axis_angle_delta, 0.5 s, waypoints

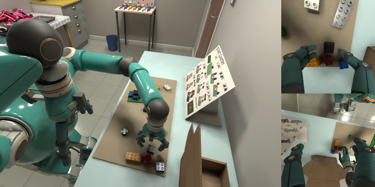R 311 -231 1117, 0 0 -100, 0 100 0, 126, tips 0 -75 146, 12 74 147, -12 74 147. L 522 -117 853, -3 1 -100, 95 -31 -3, 62, tips 0 40 145, 12 -39 146, -12 -39 147. Base. Camera 475 -449 1454, -1 74 -67, 100 3 2

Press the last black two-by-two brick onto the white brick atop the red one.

right position: 0.0 -0.1 0.0
left position: 0.0 0.0 -2.6; rotation: -0.39 -0.59 -0.71 0.5; gripper: 2.2; thumb: 0.0 -1.8 0.0; index: 0.0 1.8 0.0; middle: 0.0 1.8 0.0
base: 0.0 0.0 0.0
